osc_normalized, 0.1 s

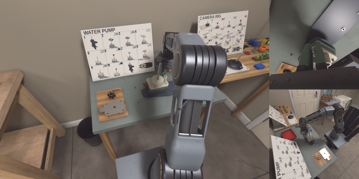R 517 -151 106, -2 3 -100, -70 -72 -1, 9. Base. Head -14 49. Camera 16 147 590, 64 -16 -75, -25 -97 0

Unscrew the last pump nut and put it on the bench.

[0.012, -0.043, 0.022, -0.014, 0.001, -0.028, 1.00, 0.000, 0.000, 0.000, 0.000, 0.000]
